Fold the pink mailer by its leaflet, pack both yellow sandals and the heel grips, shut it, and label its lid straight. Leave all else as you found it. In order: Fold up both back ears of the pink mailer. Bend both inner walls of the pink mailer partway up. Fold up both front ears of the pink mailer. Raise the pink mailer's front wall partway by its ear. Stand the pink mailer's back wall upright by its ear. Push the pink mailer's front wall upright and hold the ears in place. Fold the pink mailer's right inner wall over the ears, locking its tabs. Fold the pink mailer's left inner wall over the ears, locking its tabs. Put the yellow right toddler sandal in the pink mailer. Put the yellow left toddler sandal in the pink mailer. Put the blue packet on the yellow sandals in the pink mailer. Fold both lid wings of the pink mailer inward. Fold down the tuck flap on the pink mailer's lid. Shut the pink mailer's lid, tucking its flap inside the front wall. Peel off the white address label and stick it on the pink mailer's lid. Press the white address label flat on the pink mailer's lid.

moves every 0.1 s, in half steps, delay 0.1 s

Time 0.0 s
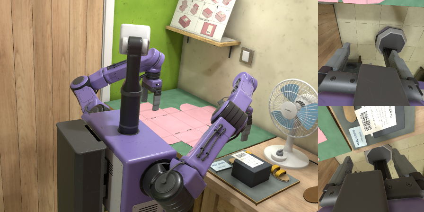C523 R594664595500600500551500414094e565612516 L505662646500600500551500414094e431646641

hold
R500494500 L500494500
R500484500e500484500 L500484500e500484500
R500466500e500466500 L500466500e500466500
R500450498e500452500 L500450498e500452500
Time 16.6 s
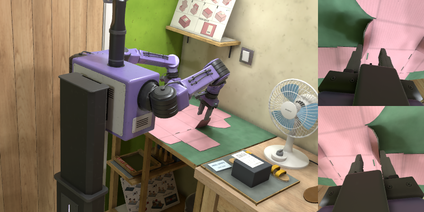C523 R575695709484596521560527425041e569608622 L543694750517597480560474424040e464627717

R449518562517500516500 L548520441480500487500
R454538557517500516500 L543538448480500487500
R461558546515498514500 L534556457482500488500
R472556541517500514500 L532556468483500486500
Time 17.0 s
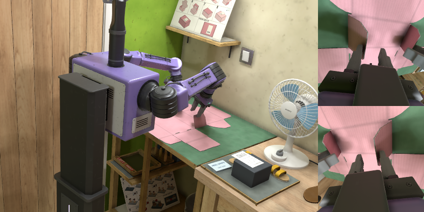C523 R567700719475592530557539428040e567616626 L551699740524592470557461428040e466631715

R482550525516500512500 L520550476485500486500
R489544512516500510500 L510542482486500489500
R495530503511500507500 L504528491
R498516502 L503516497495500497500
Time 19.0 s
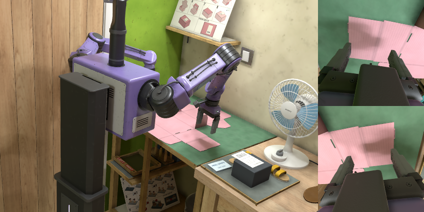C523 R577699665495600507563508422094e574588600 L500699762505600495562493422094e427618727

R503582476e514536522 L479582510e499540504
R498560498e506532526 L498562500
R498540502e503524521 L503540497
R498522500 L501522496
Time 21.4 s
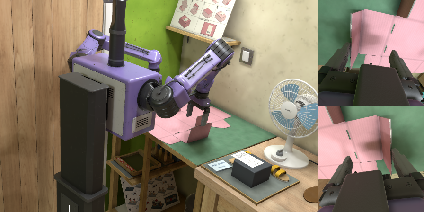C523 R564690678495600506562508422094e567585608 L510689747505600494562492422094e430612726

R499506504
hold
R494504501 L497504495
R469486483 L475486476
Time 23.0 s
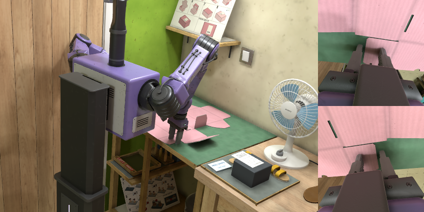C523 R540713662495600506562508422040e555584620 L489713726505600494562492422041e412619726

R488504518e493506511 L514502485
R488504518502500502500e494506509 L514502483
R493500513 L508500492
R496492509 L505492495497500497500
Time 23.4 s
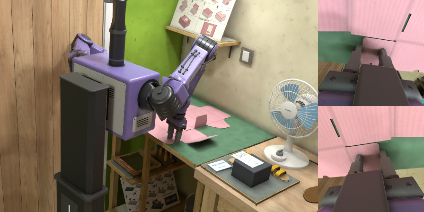C523 R538713664495600505562507422043e554585622 L490713725504600495562493422043e414619726

R495480511505500503500 L508480494495500495500
R491462512509500506500 L511462488492500492500
R486448517514500509500 L515448481488500491500
R478440526518500512507 L521440472484500488506
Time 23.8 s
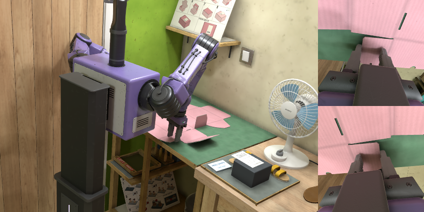C523 R538708665493599508562511422043e555582618 L491707724507599492562489423044e411617726

R471442537519500515500 L527442461483500486500
R465450547519500517500 L536452451481500485500
R459462556519500517500 L541464444479500485500e502502500
R453478563519500517500 L546482441479502485500e507510504
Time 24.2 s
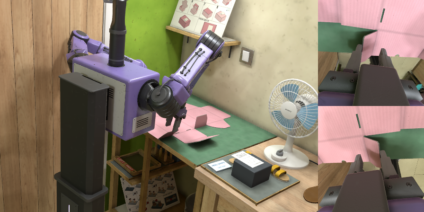C523 R533697671486597518561523424042e558578611 L496696717514598483561478424041e410615725

R450496567519500517500 L547500439479500485500e515516505
R450518565519500517500 L546520443479500485510
R456538560517500514500 L541536448480500487500
R465558547515500514500 L532554458482500488503
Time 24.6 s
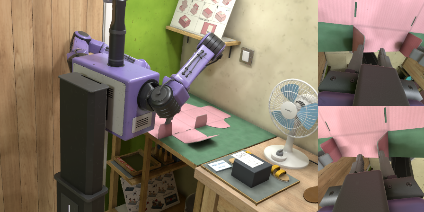C523 R524697681477593528558536427040e559583616 L504697706522593472559464427050e414617726

R474554541517500514500 L530552468483500486500
R483548523518500512500 L520550476485500486500
R490542510516500510500 L510544482486500489500
R493528503511500507500 L504528491492500492500
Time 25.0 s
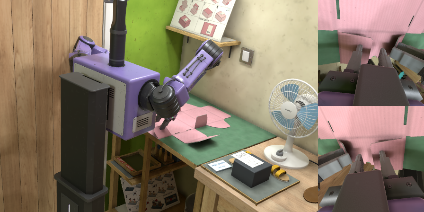C523 R520706687470588537555547431040e560591622 L509706702530588463555453431040e416623727

R498516502 L500514498495500495500
L500504500
R500504502
hold
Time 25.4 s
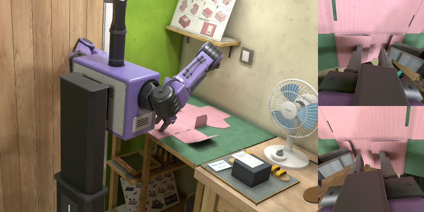C523 R520708687469587539555549432040e560592623 L509708701532587461554450432040e416625727

R500504502502500502500
hold
hold
hold
R503452497483500486495e478458489 L495452505515500514492e506464499
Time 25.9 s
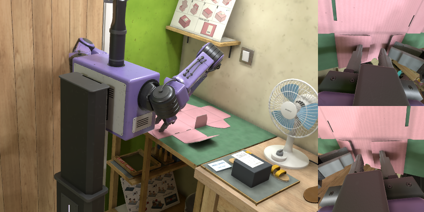C523 R520708687469587539554550433040e561593622 L509708701532587461554450432040e416625727

R505404487467502472500 L494406509531504526500e521428497
R503386462464504451500 L504394517540522523506e542422495
R499412430471506440500 L516424522534544514516
R511448406480506436500 L530456529525566506500
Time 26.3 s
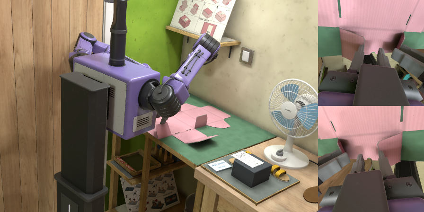C523 R521695685483595526560531426035e552580619 L509695703520594474555467423038e419615727

R524474403486506444500e350432466 L541476538520578501511
R526490432492504463500e412464474 L546488539518584500500
R518496467e466488488 L551490538517584498509
R509500490499502496500e492498498 L550496534517584498500
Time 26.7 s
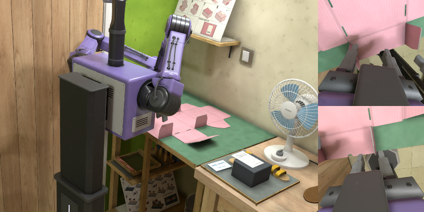C523 R523688669518597517563502422035e525565613 L515689709508598482514481403059e431612726

R503500497 L546506531517584498509
L541524528519584498500e553530493
L539540525517582496508
L538552521517582498500
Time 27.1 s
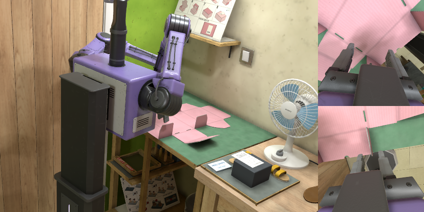C523 R524688668520597516562500422035e524565613 L525691716501600491454492411085e444618725

L537560519517574498500
L524572512513550497500e528546494
L511580505e515548495
Re528506502 L500560502502506498500
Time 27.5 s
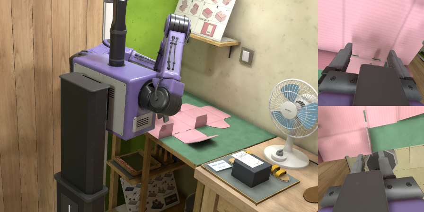C523 R524688668520597516562500422035e524565613 L531703719499600500422499437085e450626724

Re561512504
Re583520504 L500506500
Re591528504
R502502500500500500494e596538503
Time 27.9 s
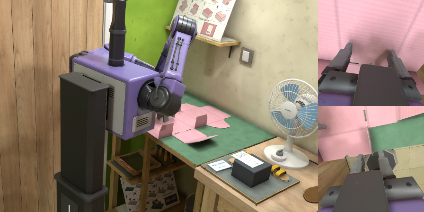C523 R524687668520597516562500422035e533567613 L530708719500600500421500438085e451627723

R500526500e569544520 L500508500
R500566502500500498493e523548544 L500522502
R498586500e489544559 L500530502
R498578500500500500493 L498530502
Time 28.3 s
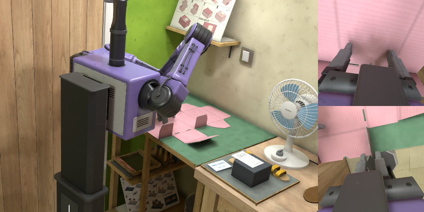C523 R524695668520597516562500422022e544577620 L531711719500600500422500438085e452629723

R498550500 L498522500
R500524498502500500494 L498520498
L498522498
R502500500500500500497 L498524498
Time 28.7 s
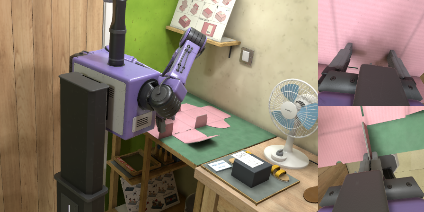C523 R524703667520597516562500422008e542580625 L531713719500600500422500438085e452630723

hold
hold
R510488509497500503500
R522470519494500509497
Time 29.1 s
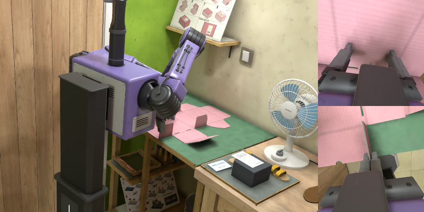C523 R524703667520597516562500422006e543580624 L531713719500600500422500438085e452630723

R536456531489500514500
R543456534485500519500e587526458
R547456537483500521500e586538464
R548462540483500523500e574546474
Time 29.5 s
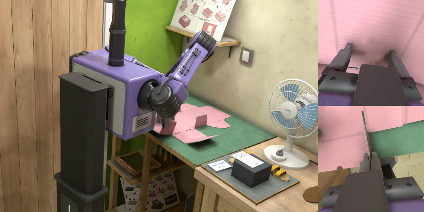C523 R529698672512599510562500422006e554582619 L531713719500600500422500438085e452630723

R552472543483500523500e558552487
R556484543483500521500
R557494546483500521500
R555502545485500521500
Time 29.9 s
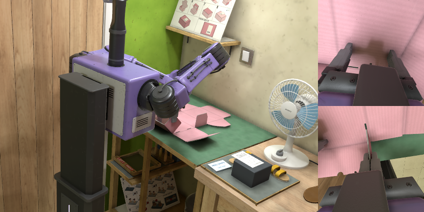C523 R538693679497600498562500422006e567592616 L531712719501600500422500437085e452630723

R552510543485500519500 L494528499
R545514539488500516500
R534516532491500510500
R523514526494502507500
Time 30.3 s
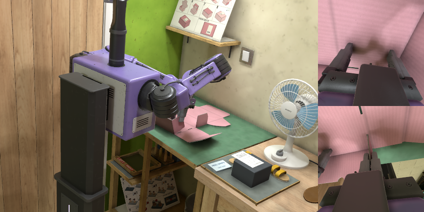C523 R547696686482597486563500422007e570605621 L532713719501600500423500437083e452630723

R513508517497502503500
R496492499500500498500 L502502502500500500500
R492490498
R494492499503500497497
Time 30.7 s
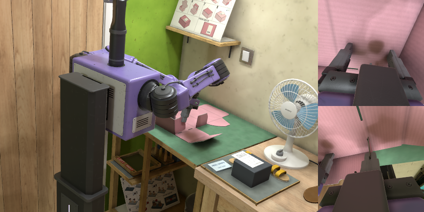C523 R549697687479597484563501423003e570607622 L531713719500600500423500437085e452630723

hold
L500504500500500500497
hold
L500508498
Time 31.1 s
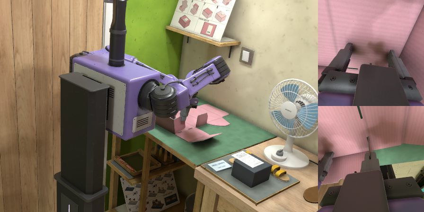C523 R549696687481597486564501423002e570605621 L531713720500600499423500437082e452630723

R498508500498502502510 L500514500
R498506500 L500518500
R500492500498500502520 L500518498
R503466503
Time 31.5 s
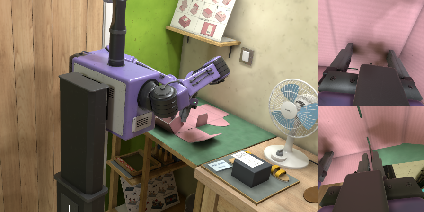C523 R548696687481597485563501422012e569605621 L531713720500600500423500436082e453630723

R517446514502500498503 L500520498500500500503
R551448546509498490500e491488502
R587464577515498481504e485510519
R611484599520496476500e478528536
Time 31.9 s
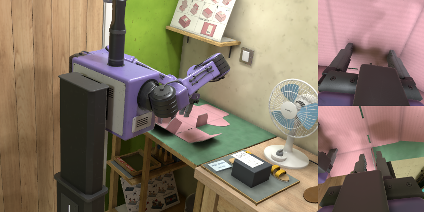C523 R554687692485598489564501423030e568603621 L532713720500600500423500437084e453630722

R619496607523496472504e471542545
R621502607523494470500e464556551
R613506599523496472500e459566554
R585514579517496477500e458568548 L498520500
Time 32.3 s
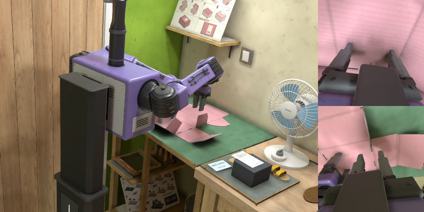C523 R572686708499600500566500425034e563609628 L532713720500600500423500437084e453630722

R556522552512498484500e466556533
R529520527
R513512513
hold
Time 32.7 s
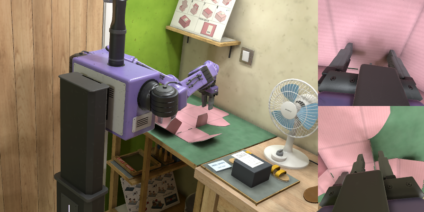C523 R584688719510599508567500426034e556621635 L532713720500600500423500437084e453629722

hold
hold
hold
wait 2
R503504503
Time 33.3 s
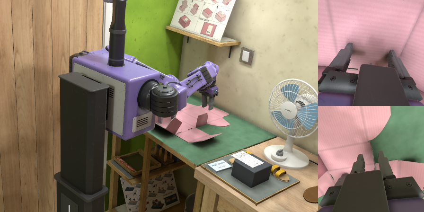C523 R584689719510599509567499426034e556621635 L532713720500600500423500437084e453630722

R505504505
hold
hold
hold
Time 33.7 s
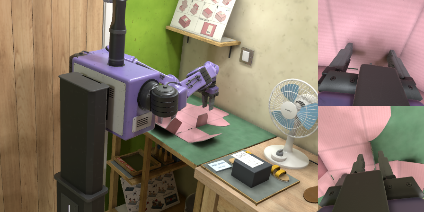C523 R585689720510599509567500426034e556622636 L532713720500600500423500437084e453630723

R502534500502498500497 L498522500
R500564500502498500493 L498524500
R500578500502498500493
R501566504500500500493
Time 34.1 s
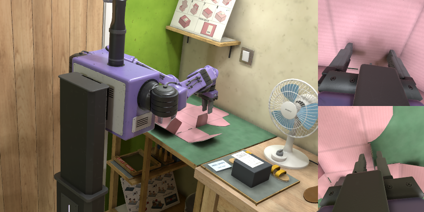C523 R584698719510599510568500426024e556625636 L532713720500600500423500437084e453630722

R503544505500500500493
R503526503500500500493 L498526498
R503512503
hold
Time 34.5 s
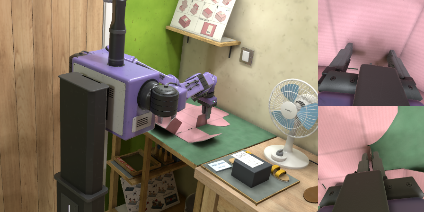C523 R584703719510599510568500426013e554630637 L532713720500600500423500437084e453629722

hold
R502504502500500500495
hold
R503504503500500500497
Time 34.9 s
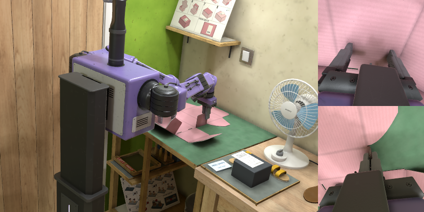C523 R584703719511599510568500426007e555629637 L532713720500600500423500437084e453629722

hold
R502500502
R491484494502500498500
R479466483503500495500
